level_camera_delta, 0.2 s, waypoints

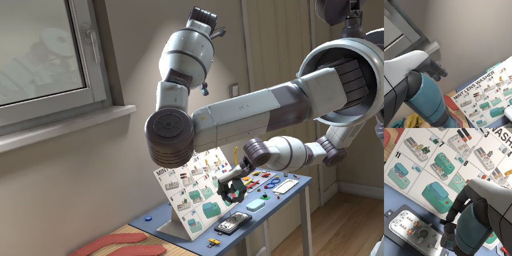R 72 664 1337, -2 100 3, -81 -4 59, 0, tips 25 43 132, 28 68 135, 9 56 79. L -34 181 1258, 0 100 0, 73 0 -68, 119, tips 22 14 152, 30 -130 154, 6 -130 154. Base. Camera 740, -3 24 97, 99 14 0

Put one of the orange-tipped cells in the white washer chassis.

R485520465499511502500t500503499i501496498m500499501 L500500501500500500500 B500500500
